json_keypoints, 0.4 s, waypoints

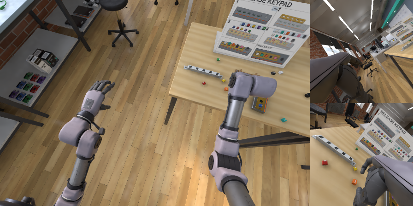R 619 -311 61, 0 0 -100, 99 -12 0, 23, tips 15 20 109, 23 72 110, 5 44 74, -11 40 66, -27 38 59. L 427 271 108, 63 -10 -77, -77 5 -63, 96, tips 15 12 123, 26 -105 124, 5 -106 125, -16 -106 122, -40 -102 103. Base. Camera 215 11 683, 36 7 -93, 20 -98 0
{"right": {"points": [619.0, -311.0, 180.7, 597.4, -307.8, 60.7, 640.1, -313.2, 60.6], "thumb": [15.3, 20.0, 108.6], "index": [23.2, 72.4, 110.1], "middle": [5.0, 43.7, 73.9], "ring": [-11.3, 40.1, 65.6], "little": [-27.0, 37.6, 59.2]}, "left": {"points": [352.4, 283.1, 200.7, 382.6, 273.8, 71.3, 472.4, 268.5, 144.5], "thumb": [15.0, 12.0, 123.1], "index": [25.9, -105.5, 124.4], "middle": [5.0, -106.2, 125.3], "ring": [-16.1, -106.3, 121.7], "little": [-39.7, -102.0, 103.2]}, "base": [0.0, 0.0, 0.000]}

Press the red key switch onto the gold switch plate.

{"right": {"points": [618.7, -311.2, 180.6, 597.0, -308.0, 60.7, 640.1, -313.4, 60.6], "thumb": [15.3, 20.3, 108.6], "index": [23.2, 72.5, 110.1], "middle": [5.0, 43.7, 74.0], "ring": [-11.5, 40.5, 65.9], "little": [-27.4, 37.7, 58.7]}, "left": {"points": [352.4, 282.8, 200.6, 382.6, 273.7, 71.1, 472.4, 268.4, 144.4], "index": [25.9, -105.4, 124.4]}, "base": [-3.9, 2.7, 0.144]}
